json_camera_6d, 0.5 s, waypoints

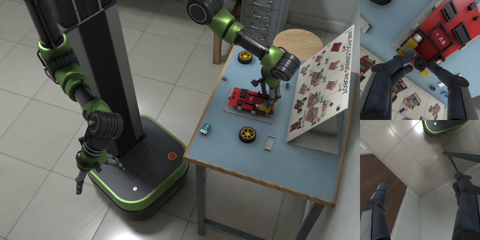R -252 182 1230, 5 60 80, 82 -48 32, 126, tips 0 -75 146, 12 74 147, -12 74 147. L 343 -94 1532, 6 61 79, -38 -72 58, 26, tips 0 22 145, 12 -22 147, -12 -21 146. Base. Camera 2059, -5 -60 -80
{"right": {"position": [-0.252, 0.182, 1.230], "rotation": [-0.576, -0.635, 0.514, 0.816, -0.483, 0.318], "gripper": 0.126, "thumb": [0.000, -0.075, 0.146], "index": [0.012, 0.074, 0.147], "middle": [-0.012, 0.074, 0.147]}, "left": {"position": [0.343, -0.094, 1.532], "rotation": [-0.924, 0.335, -0.186, -0.378, -0.722, 0.579], "gripper": 0.026, "thumb": [0.000, 0.022, 0.145], "index": [0.012, -0.022, 0.147], "middle": [-0.012, -0.021, 0.146]}, "base": [0.000, 0.000, 0.000]}

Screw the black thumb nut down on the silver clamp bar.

{"right": {"position": [-0.251, 0.182, 1.230], "rotation": [-0.576, -0.636, 0.514, 0.816, -0.483, 0.318], "gripper": 0.126, "thumb": [0.000, -0.075, 0.146], "index": [0.012, 0.074, 0.147], "middle": [-0.012, 0.074, 0.147]}, "left": {"position": [0.342, -0.095, 1.531], "rotation": [-0.746, 0.553, -0.373, -0.664, -0.573, 0.480], "gripper": 0.027, "thumb": [0.000, 0.023, 0.145], "index": [0.012, -0.022, 0.147], "middle": [-0.012, -0.020, 0.146]}, "base": [0.000, 0.000, 0.000]}
